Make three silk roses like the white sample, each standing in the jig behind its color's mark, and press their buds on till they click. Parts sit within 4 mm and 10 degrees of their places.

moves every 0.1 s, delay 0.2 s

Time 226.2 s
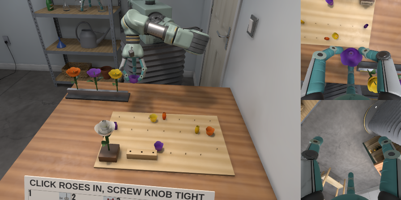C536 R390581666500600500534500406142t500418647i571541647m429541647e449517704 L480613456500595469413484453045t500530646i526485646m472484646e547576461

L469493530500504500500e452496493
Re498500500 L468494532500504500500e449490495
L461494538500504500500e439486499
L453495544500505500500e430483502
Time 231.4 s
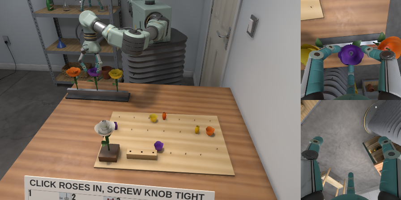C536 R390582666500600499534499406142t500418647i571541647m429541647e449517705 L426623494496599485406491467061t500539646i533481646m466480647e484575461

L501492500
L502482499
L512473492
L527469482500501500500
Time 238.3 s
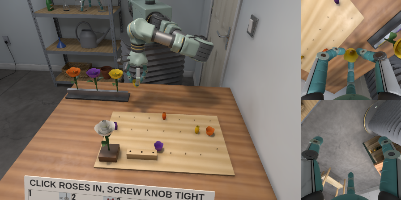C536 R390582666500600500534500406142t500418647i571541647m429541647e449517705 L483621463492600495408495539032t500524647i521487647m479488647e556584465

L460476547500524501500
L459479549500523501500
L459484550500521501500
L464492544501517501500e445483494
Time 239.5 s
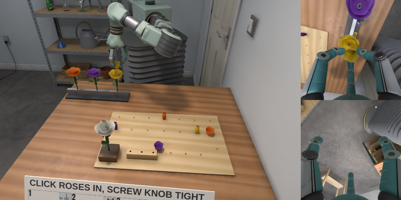C536 R390581666500600500534500406142t500418647i571541647m429541647e449517705 L458612493490599500436494577032t500524647i521487647m479488647e519574456

hold
L501499500
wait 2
L498505496
L495511493
L495515493
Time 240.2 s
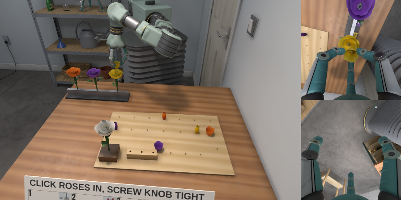C536 R390582666500600500534500406142t500418647i571541647m429541647e449517705 L458612493489599499436494577032t500524647i521487647m479488647e520574456

L497514496
L499513499
L500511500
L499510503
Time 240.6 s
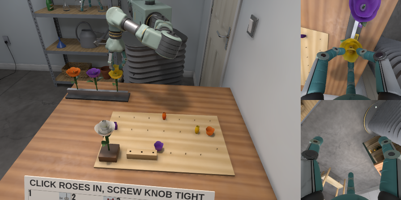C536 R390582666500600500534500406142t500418647i571541647m429541647e449517705 L456617491490599500436494577032t500524647i521487647m479488647e520576456

L497508505
L497505506
L498502504
hold
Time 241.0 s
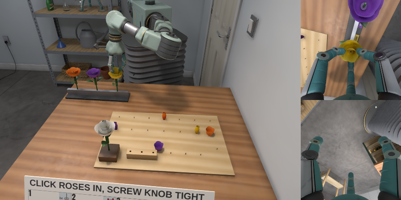C536 R390582666500600499534500406142t500418647i571541647m429541647e449517705 L455621491489599499436494577032t500524647i521487647m479488647e520577456

hold
hold
Lt500498499i497502499m502502499
Lt500501500i499500500m501500500
Lt500502500i501499500m499499500
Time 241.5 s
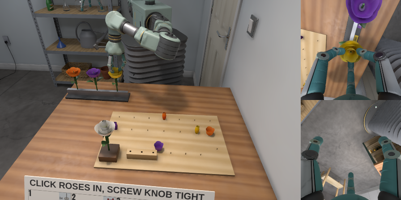C536 R390582666500600499534499406142t500418647i571541647m429541647e449517705 L455621492489599499436494577032t500524647i521487647m480488647e519577456

Lt500503500i503498500m497498500
Lt500503500i504498500m496498500
Lt500506500i506497500m493496500
Li504498500m495497500
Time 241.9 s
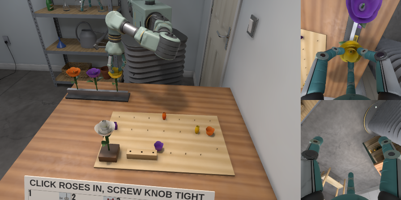C536 R390582666500600499534499406142t500418647i571541647m429541647e449517705 L455621492489599499436494577037t500527647i523486647m478487647e519577456

hold
hold
hold
L501494499
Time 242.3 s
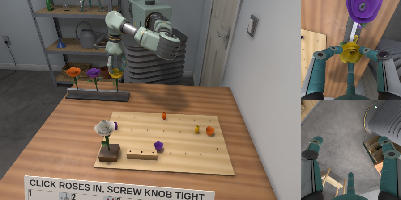C536 R390582666500600500534500406142t500418647i571541647m429541647e449517705 L455621492489599499436494577047t500532647i527484647m472484647e519577456

L502485497
L508479487500498500500
L518480470500495500500
L527487454500491500500
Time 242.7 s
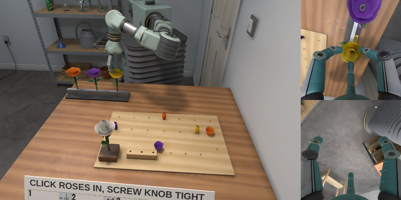C536 R390582666500600500534500406142t500418647i571541647m429541647e449517705 L455619491489599499436494577048t500532647i527484647m472484647e519577456

L533495443500489499500
L535501438500487499500
L536505437500486499500
L536508437499484499500
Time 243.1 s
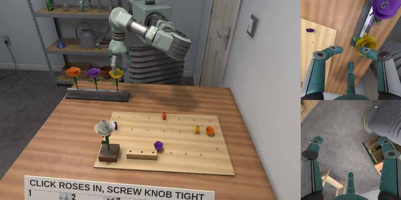C536 R390582666500600499534499406142t500418647i571541647m429541647e449517705 L463615477490599499429493570048t500532647i527484647m472484647e530578457

L536510438499483499500
L535511439499482499500
L535512439499482499500
L535513439499482499500
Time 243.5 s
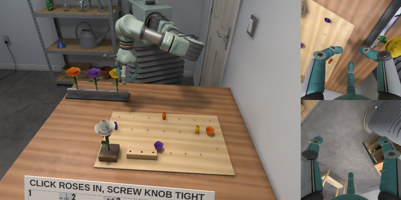C536 R390582666500600499534499406142t500418647i571541647m429541647e449517705 L473617459491600498420494559048t500532647i527484647m472484647e544582460

Re499499499 L535514439498482499500e516505507
L535516439498482500500e511505505
L535517440498482500500e507504503
L534519440499482500500e502503502
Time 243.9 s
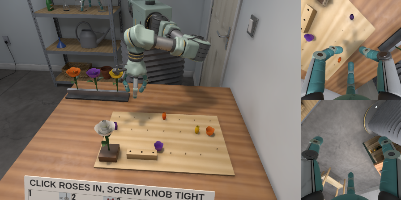C536 R390581666500600499534499406142t500418647i571541647m429541647e449517705 L485623437493600496408495540048t500532647i527484647m472484647e552583463

L534521441499482500500e498502499
L533523441499483500500
L533525442498485500500
L531529445498486500500
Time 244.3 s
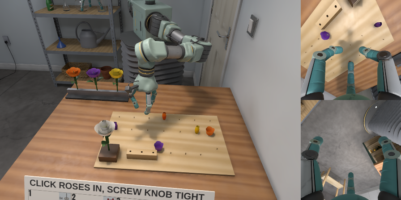C536 R390581666500600500534500406142t500418647i571541647m429541647e449517705 L496629417494600494402495520048t500532647i527484647m472484647e554585464

L529533450498488500500
L523534460498490500500
L516531472498493500500
L508523485
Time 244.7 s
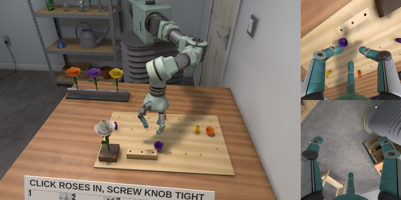C536 R390581666500600500534500406142t500418647i571541647m429541647e449517705 L506639399495600492400495505048t500532647i527484647m472484647e550584462

L503512494
hold
hold
hold
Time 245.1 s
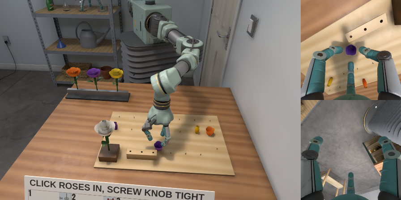C536 R390581666500600500534500406142t500418647i571541647m429541647e449517705 L509647394496599491400496501048t500532647i527484647m472484647e546584461

hold
hold
hold
L500498502
hold
hold
L500498502
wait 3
L502505502
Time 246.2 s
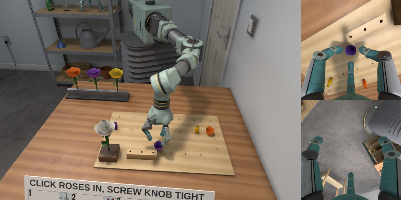C536 R390581666500600500534500406142t500418647i571541647m429541647e449517705 L509647394495599491400496501048t500532647i527484647m472484647e546585461

L503512502
L503519502
L502522502
L501520502
L501515502
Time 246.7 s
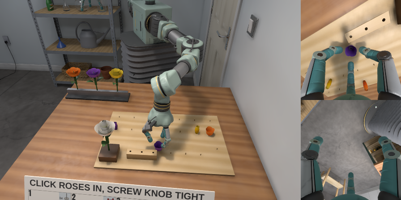C536 R390581666500600500534500406142t500418647i571541647m429541647e449517705 L509650394496599491400496501048t500532647i527484647m472484647e546585461

L500508501
L500503501
hold
hold
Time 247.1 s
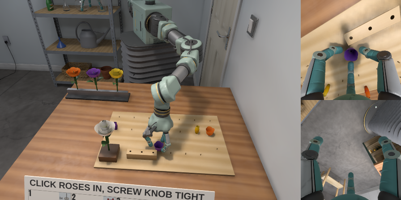C536 R390581666500600500534500406142t500418647i571541647m429541647e449517705 L510656394496599491400496501048t500532647i527484647m472484647e546585461

hold
Lt500496500i496503500m504502500
Lt500495500i495503500m505503500
Lt500495500
Lt500495500i495503500m505503500
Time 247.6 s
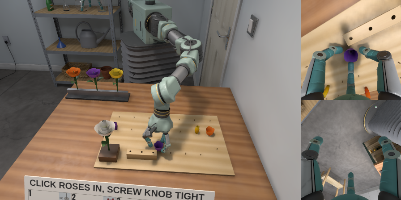C536 R390581666500600500534500406142t500418647i571541647m429541647e449517705 L510657394496599491400496501047t500531647i527484647m473484647e546585461

Lt500495500i495503500m505503500
Lt500495500i495503500m505503500
Lt500499499i498501499m502501499
Lt500497498i495503497m505503497
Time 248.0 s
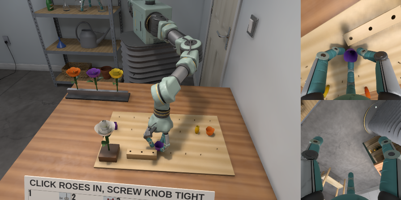C536 R390581666500600500534500406142t500418647i571541647m429541647e449517705 L510657394496599491400496501034t500525647i521488647m478487647e546585461

L501497501
L500488502
L499477504
L493462511500502500500m504502499
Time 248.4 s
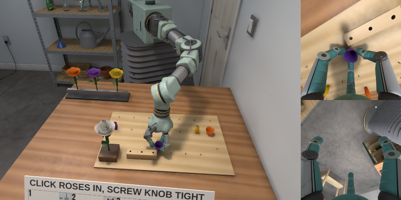C536 R390581666500600500534500406142t500418647i571541647m429541647e449517705 L510657394495599491400496501032t500524646i521488647m479488647e546585461

L486453520500504500500i496502499
L477449531500506500500e511500504
L470452539500508500500e509500505
L466457545500509500500e504500502
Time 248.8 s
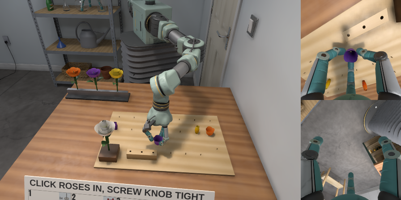C536 R390581666500600500534500406142t500418647i571541647m429541647e449517705 L508648397495599491400495502032t500524646i520488646m479488646e548584462

L463462549501510500500e501498500
L461467551501510500500e496498499
L460471553501511500500
L459473554501511500500
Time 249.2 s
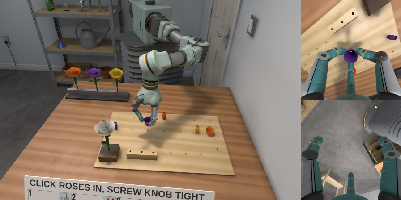C536 R390581666500600500534500406142t500418647i571541647m429541647e449517704 L497634409494599491401495512032t500524646i521488647m479488647e551584463

L459475555501512500500
L459477555501512500500
L459478555500512500500
L458480555500512500500
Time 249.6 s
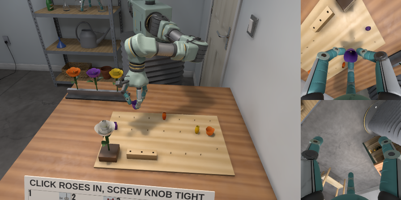C536 R390582666500600500534500406142t500418647i571541647m429541647e449517705 L486626424494599492403495522032t500524646i521488647m479488647e549583462

L458481556500513500500
L458483556501513500500
L458484556501512500500
L458485556501512500500e455486493
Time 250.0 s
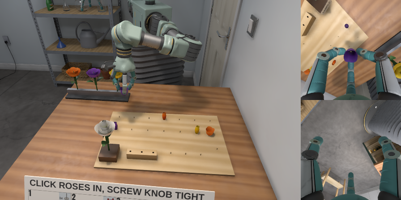C536 R390581666500600500534500406142t500418647i571541647m429541647e449517705 L470619443493599493407496536032t500524646i521488647m479488647e541581459

L457486556500511500500
L457487557500511500500
L457488557500511501500
L457490557501510501500
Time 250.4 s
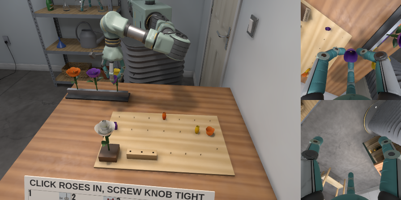C536 R390581666500600500534500406142t500418647i571541647m429541647e449517705 L456614461492600494413496549032t500524646i521488647m479488647e527577456

L458492557501509501500
L459494555500508500500
L462497552500507500500
L469501542500506500500
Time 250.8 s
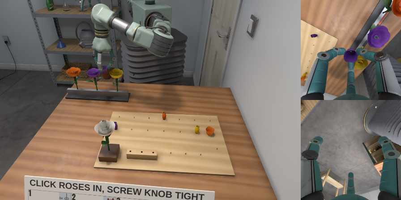C536 R390582666500600500534500406142t500418647i571541647m429541647e449517705 L442611479491599495419496558032t500524646i521488647m479488647e509573456

L477504531
L487504518
L495502508
hold
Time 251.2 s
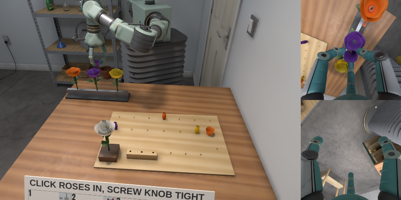C536 R390582666500600500534500406142t500418647i571541647m429541647e449517705 L431611493491600495423496564032t500524646i521488647m479488647e492571459

hold
L501499500500501501500
L501499500
hold
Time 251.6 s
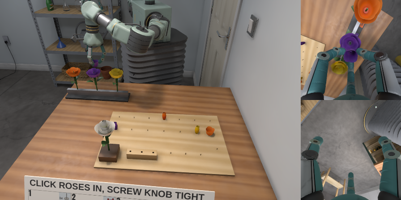C536 R390582666500600499534499406142t500418647i571541647m429541647e449517705 L429612496491600496423496564032t500524646i521488647m479488647e490572460

hold
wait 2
L502499499
hold
hold
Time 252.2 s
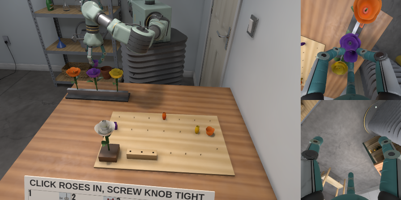C536 R390582666500600499534499406142t500418647i571541647m429541647e449517705 L429612496490599496424495565032t500524646i521488647m479488647e490572459

hold
L496504497
L491508495500499499500
L490513495
L493514497
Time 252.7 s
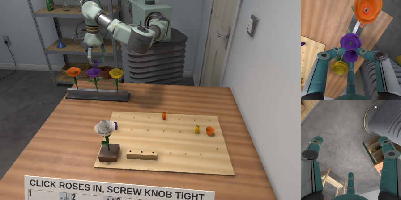C536 R390582666500600499534499406142t500418647i571541647m429541647e449517705 L429612495490599496424495565032t500524646i521488647m479488647e491572459

L497514499
L500512500
L502511501
L502509502
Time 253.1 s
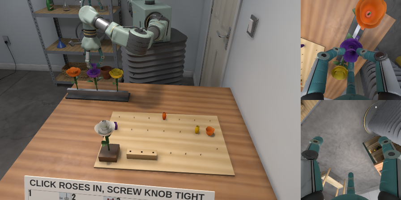C536 R390582666500600499534499406142t500418647i571541647m429541647e449517705 L426617494491600496423496564032t500524646i521488647m479488647e489574460

L502506502
hold
hold
hold
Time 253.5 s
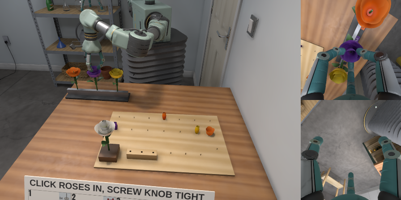C536 R390582666500600499534499406142t500418647i571541647m429541647e449517705 L426621494491600496423496564032t500524646i521488647m479488647e489576459

hold
Lt500498500m503502499
Lt500499500i499501500m501501500
Lt500501500i501500500m499500500
Lt500502500i502499500m498499500
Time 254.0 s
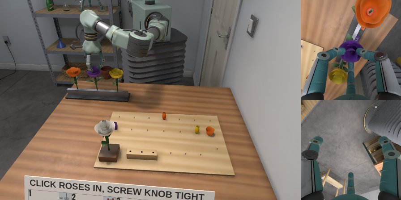C536 R390582666500600499534499406142t500418647i571541647m429541647e449517705 L426621494491600496423496564032t500524646i521488647m479488647e489576459

Lt500503500i503498500m497498500
Lt500504500i504497500m496497500
Lt500505500i507496500m494496500
Li505497500
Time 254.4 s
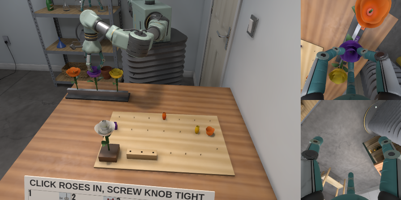C536 R390582666500600499534499406142t500418647i571541647m429541647e449517705 L426621494491600496423496564036t500526647i522488647m478487647e489576459

Li503498500
Lt500501500m499500500
L501497500
L503489499
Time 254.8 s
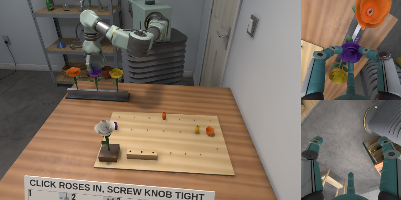C536 R390582666500600499534499406142t500418647i571541647m429541647e449517705 L426621494491600496423496564048t500531647i528484647m472484647e489576459

L507480497
L522476489
L539477479
L554484470500499500500
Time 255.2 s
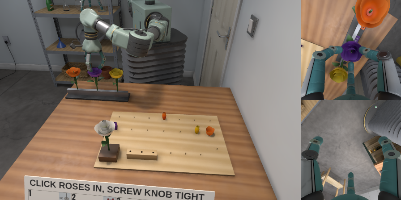C536 R390582666500600499534499406142t500418647i571541647m429541647e449517705 L427619494491600496423496564048t500532647i528484647m472484647e490575459

L562490466
L565496465500498500500
L565499465501498500500
L565502465
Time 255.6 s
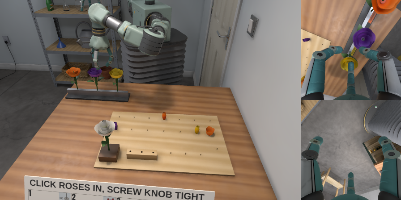C536 R390582666500600499534499406142t500418647i571541647m429541647e449517705 L441613486491599496423496564048t500532647i528484647m472484647e506573456

L564503464500498500500
L565505465500497500500
L564506465
L564507465500497500500
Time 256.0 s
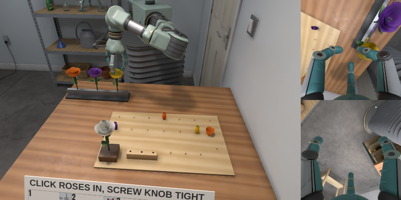C536 R390582666500600499534499406142t500418647i571541647m429541647e449517705 L461613475490599496422495562048t500532647i528484647m472484647e530577457

L564507465
L564508465500497499500e559516528
L564509465500497500500e553512530
L564510465500497500500e551511532
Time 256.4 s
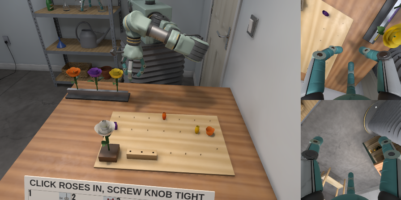C536 R390581666500600499534499406142t500418647i571541647m429541647e449517705 L482616463490599496420494560048t500532647i528484647m472484647e553584463

L564511465500497500500e545506532
L564512465e541504532
L564512465500497500500e534502529
L563514465500497500500e532501529
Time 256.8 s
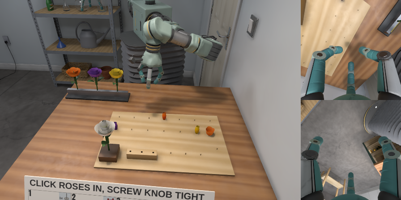C536 R390582666500600499534499406142t500418647i571541647m429541647e449517705 L502619452490599496418494557048t500532647i528484647m472484647e570587474

L563515466e526500525
L563515466500498500500e521499522
L563517466500498500500e516501518
L563518466500497500500
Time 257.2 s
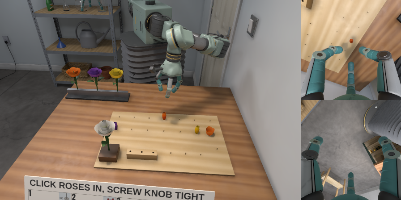C536 R390582666500600500534500406142t500418647i571541647m429541647e449517704 L522624440490599497417493555048t500532647i528484647m472484647e581588483

L562521467
L561523467
L560525468499498499500e501503501
L556530470499498499500e497510497
